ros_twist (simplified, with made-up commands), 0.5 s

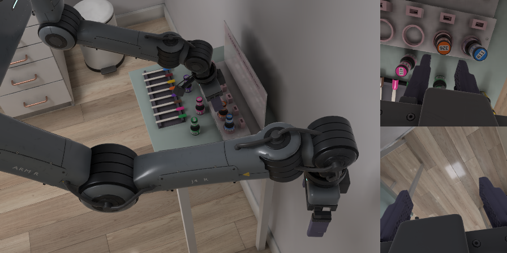R 641 -178 357, 0 0 -100, 0 -100 0, 94. L 431 296 109, 19 8 -98, 37 -93 -1, 36. Base. Camera 492 -605 1162, -10 60 -79, 100 7 -7

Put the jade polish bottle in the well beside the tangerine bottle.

right_twist: {linear: {x: 0.000, y: 0.000, z: 0.000}, angular: {x: 0.00, y: 0.00, z: 0.00}}
right_gripper: {position: 0.094}
left_twist: {linear: {x: -0.116, y: -0.064, z: -0.040}, angular: {x: -0.02, y: -0.01, z: 0.00}}
left_gripper: {position: 0.036}
cmd_vel: {linear: {x: 0.000, y: 0.000}, angular: {z: 0.000}}
